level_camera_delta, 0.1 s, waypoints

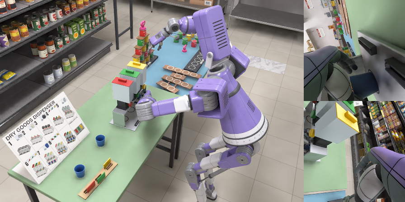R 36 938 1701, -18 92 34, -88 0 -47, 38, tips 15 10 125, 15 83 126, 6 44 74, -10 40 66. L -56 1198 1515, -73 41 54, -59 0 -80, 67, tips 15 -3 125, 24 -86 126, 7 -85 125, -10 -41 61. Base. Camera 1248, 2 63 78, 100 -3 0

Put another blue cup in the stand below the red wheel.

R500500500500499500501t499500500i500500500m500500500r500500499 L531497479500500500503t500499500i500497500m500497500r500501504 B499500500
